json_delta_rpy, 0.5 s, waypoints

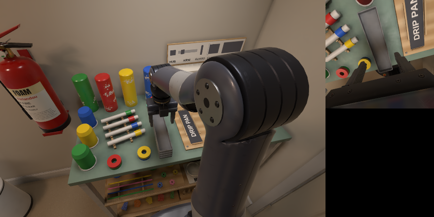R 447 49 140, 1 0 -100, -1 -100 0, 76. Base. Head -12 44. Camera 21 136 637, 70 -15 -69, -21 -98 0

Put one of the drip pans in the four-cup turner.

{"arm": {"position": {"x": 21.2, "y": 0.1, "z": -70.7}, "rotation": {"roll": 0.0, "pitch": -0.1, "yaw": 0.0}}, "base": {"forward": 0.0, "left": 0.1, "turn_left": 0.0}}
